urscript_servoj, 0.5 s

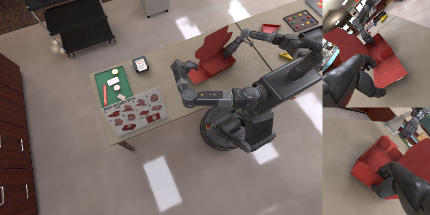R joints 59 35 -73 73 104 -65 -73, 477 -124 44, 0 4 -100, -14 99 4, 10, tips 17 38 123, 22 63 125, 4 63 125, -13 61 121, -27 61 109. L joints 71 60 -86 78 133 -64 -87, 461 282 118, 1 -19 -98, -5 98 -19, 72, tips 15 -3 124, 21 -90 126, 4 -91 125, -13 -90 122, -28 -91 109. Torso joints 350. Base. Camera -109 812 1309, 32 -14 -94, -46 -89 -3
servoj([1.0361, 0.6082, -1.2755, 1.2766, 1.8134, -1.1387, -1.2728]) # right
rq_move(228) # right
set_thumb([0.017, 0.038, 0.123]) # right
set_index([0.022, 0.063, 0.125]) # right
set_middle([0.004, 0.063, 0.125]) # right
set_ring([-0.013, 0.061, 0.121]) # right
set_little([-0.027, 0.061, 0.109]) # right
servoj([1.2372, 1.0396, -1.5000, 1.3572, 2.3154, -1.1231, -1.5156]) # left
rq_move(64) # left
set_thumb([0.015, -0.003, 0.124]) # left
set_index([0.021, -0.090, 0.126]) # left
set_middle([0.004, -0.091, 0.125]) # left
set_ring([-0.013, -0.090, 0.122]) # left
set_little([-0.028, -0.091, 0.109]) # left
set_torso([0.350])
set_base([0.000, 0.000, 0.0000])

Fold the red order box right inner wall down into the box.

servoj([1.0377, 0.6077, -1.2760, 1.2758, 1.8133, -1.1409, -1.2723]) # right
rq_move(255) # right
set_thumb([0.016, 0.059, 0.113]) # right
set_index([0.021, 0.049, 0.120]) # right
set_middle([0.004, 0.058, 0.123]) # right
set_ring([-0.012, 0.059, 0.120]) # right
servoj([1.0603, 1.0172, -1.4260, 1.0129, 2.4835, -1.3123, -1.8738]) # left
rq_move(67) # left
set_thumb([0.015, -0.003, 0.125]) # left
set_index([0.021, -0.089, 0.126]) # left
set_middle([0.004, -0.089, 0.124]) # left
set_little([-0.028, -0.091, 0.108]) # left
set_base([0.000, 0.000, 0.0002])
